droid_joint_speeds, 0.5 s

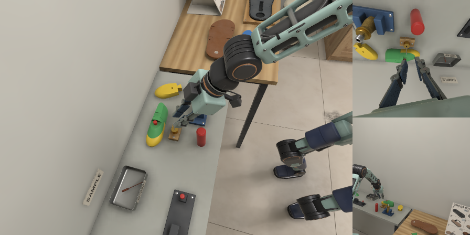R joints 14 34 4 97 -7 19 -7, 679 -127 942, 51 -10 -85, 0 99 -11, 24. Torso joints 325. Camera 665 185 1472, 4 -51 -86, -99 11 -11

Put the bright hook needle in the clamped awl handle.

[-0.02, 0.30, -0.08, -0.12, 0.13, -0.19, 0.24, 0.83, 0.000]
